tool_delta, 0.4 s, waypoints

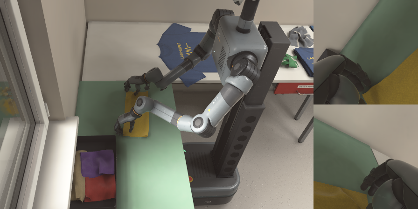R -53 1321 1382, -17 98 2, -91 -17 38, 37, tips 17 20 123, 26 73 125, 6 73 124, -15 73 121. L -68 1322 1076, 5 98 -18, 100 -5 -2, 36, tips 17 -20 124, 26 -73 125, 6 -73 124, -15 -73 121. Base. Camera 2133, 6 72 70, 100 -8 0

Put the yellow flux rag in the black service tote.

R497528493512500491500t500500500i500500500m500500500r500500500 L500491485503501503501t500501500i500500500m500500500r500500500 B500500500
